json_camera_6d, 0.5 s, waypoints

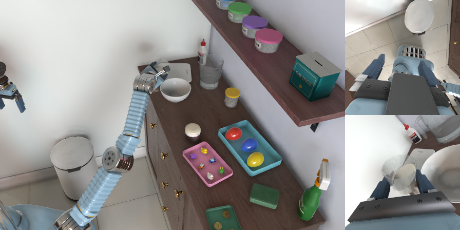R -63 -209 1478, 25 -40 89, 68 72 13, 67. L -733 -35 1433, -1 73 69, 98 15 -14, 94. Camera 1804, 1 -73 -69
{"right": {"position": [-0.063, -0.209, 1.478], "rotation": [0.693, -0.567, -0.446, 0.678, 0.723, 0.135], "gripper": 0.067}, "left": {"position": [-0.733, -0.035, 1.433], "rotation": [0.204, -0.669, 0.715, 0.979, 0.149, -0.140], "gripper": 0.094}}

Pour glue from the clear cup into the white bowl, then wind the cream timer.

{"right": {"position": [-0.064, -0.206, 1.482], "rotation": [0.840, -0.387, -0.379, 0.513, 0.794, 0.326], "gripper": 0.058}, "left": {"position": [-0.733, -0.035, 1.434], "rotation": [0.204, -0.670, 0.714, 0.979, 0.148, -0.141], "gripper": 0.094}}
